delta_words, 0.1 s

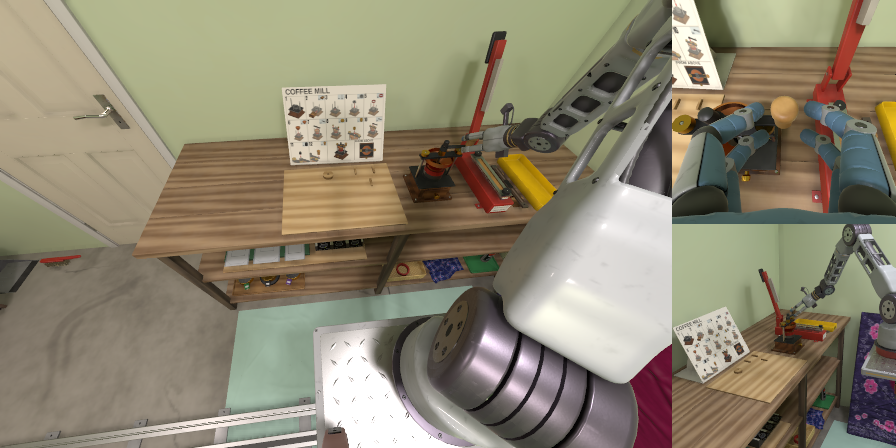R 468 459 667, -12 65 75, 99 1 16, 43, tips 18 -29 146, 18 30 146, -18 27 146, -18 -27 146. Base. Head -6 54. Camera 672, 0 81 58, 100 0 0

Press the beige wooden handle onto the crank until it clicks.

R close 4t500501500i500497500m500500500r500500500 E500500
